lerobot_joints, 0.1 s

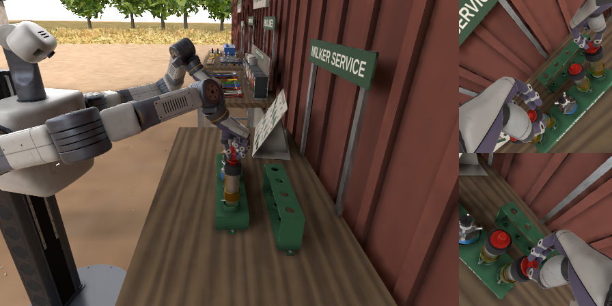R joints 108 5 -94 66 -90 66 -145, 635 100 256, -6 -2 -100, 86 50 -6, 8, tips 15 37 124, 24 59 125, 6 60 125, -10 43 56, -22 41 51. L joints 91 63 -51 112 77 -101 43, 505 305 336, 0 0 -100, -100 0 0, 25, tips 15 -26 124, 24 -67 125, 7 -67 125, -10 -40 66, -21 -39 60. Torso joints 585. Base. Camera 797 -680 641, -20 88 -43, 97 22 1
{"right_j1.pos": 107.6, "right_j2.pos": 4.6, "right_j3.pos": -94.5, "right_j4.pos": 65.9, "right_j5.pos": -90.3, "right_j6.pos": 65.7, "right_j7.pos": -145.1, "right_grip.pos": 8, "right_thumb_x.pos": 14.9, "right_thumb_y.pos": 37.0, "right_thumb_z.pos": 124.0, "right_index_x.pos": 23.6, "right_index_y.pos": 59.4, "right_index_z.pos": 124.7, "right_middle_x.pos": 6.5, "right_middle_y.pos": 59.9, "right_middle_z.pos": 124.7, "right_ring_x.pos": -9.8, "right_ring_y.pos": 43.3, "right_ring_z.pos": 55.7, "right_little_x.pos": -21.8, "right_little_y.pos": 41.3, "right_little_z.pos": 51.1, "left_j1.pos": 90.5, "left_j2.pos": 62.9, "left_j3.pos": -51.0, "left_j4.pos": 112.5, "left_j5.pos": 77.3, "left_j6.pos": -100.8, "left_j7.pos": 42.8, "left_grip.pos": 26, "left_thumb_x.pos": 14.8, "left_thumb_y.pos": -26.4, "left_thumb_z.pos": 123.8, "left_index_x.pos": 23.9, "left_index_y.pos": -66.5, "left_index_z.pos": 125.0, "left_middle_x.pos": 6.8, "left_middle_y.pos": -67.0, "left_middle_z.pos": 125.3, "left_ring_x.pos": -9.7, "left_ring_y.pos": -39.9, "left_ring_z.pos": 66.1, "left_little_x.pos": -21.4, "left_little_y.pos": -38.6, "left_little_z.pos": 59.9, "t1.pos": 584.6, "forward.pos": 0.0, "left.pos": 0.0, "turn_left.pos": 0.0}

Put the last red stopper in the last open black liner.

{"right_j1.pos": 107.5, "right_j2.pos": 4.1, "right_j3.pos": -94.5, "right_j4.pos": 64.9, "right_j5.pos": -89.9, "right_j6.pos": 66.1, "right_j7.pos": -145.7, "right_grip.pos": 0, "right_thumb_x.pos": 15.5, "right_thumb_y.pos": 48.6, "right_thumb_z.pos": 120.1, "right_index_x.pos": 22.2, "right_index_y.pos": 52.9, "right_index_z.pos": 122.4, "right_middle_x.pos": 6.3, "right_middle_y.pos": 54.0, "right_middle_z.pos": 122.3, "right_ring_x.pos": -9.9, "right_ring_y.pos": 43.5, "right_ring_z.pos": 55.5, "right_little_x.pos": -21.1, "right_little_y.pos": 40.5, "right_little_z.pos": 52.0, "left_j1.pos": 90.5, "left_j2.pos": 62.8, "left_j3.pos": -51.0, "left_j4.pos": 112.5, "left_j5.pos": 77.3, "left_j6.pos": -100.8, "left_j7.pos": 42.8, "left_grip.pos": 26, "left_thumb_x.pos": 14.9, "left_thumb_y.pos": -26.5, "left_thumb_z.pos": 123.8, "left_index_x.pos": 23.9, "left_index_y.pos": -66.6, "left_index_z.pos": 125.0, "left_middle_x.pos": 6.8, "left_middle_y.pos": -67.0, "left_middle_z.pos": 125.4, "left_ring_x.pos": -9.7, "left_ring_y.pos": -40.0, "left_ring_z.pos": 65.7, "left_little_x.pos": -21.2, "left_little_y.pos": -38.6, "left_little_z.pos": 60.0, "t1.pos": 584.6, "forward.pos": 0.0, "left.pos": 0.0, "turn_left.pos": 0.0}
